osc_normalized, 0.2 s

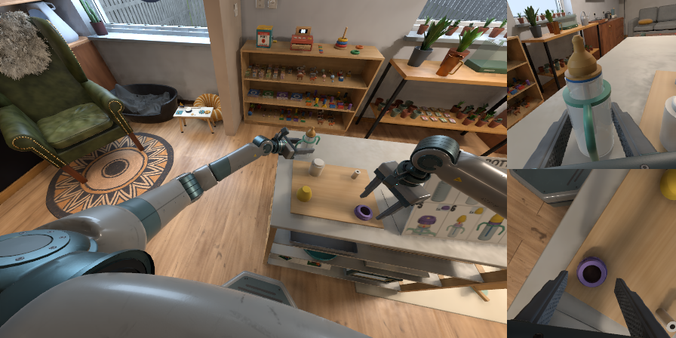R 502 -317 77, 0 1 -100, 87 49 0, 75. L 779 -81 54, 56 -75 -35, -80 -60 0, 59. Base. Camera 129 18 622, 61 16 -78, 25 -97 0

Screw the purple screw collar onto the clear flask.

[0.000, 0.000, -0.007, -0.005, 0.001, 0.004, -0.17, -0.001, -0.002, 0.000, 0.000, 0.000, 0.000, 0.23, 0.000, 0.000, 0.000]
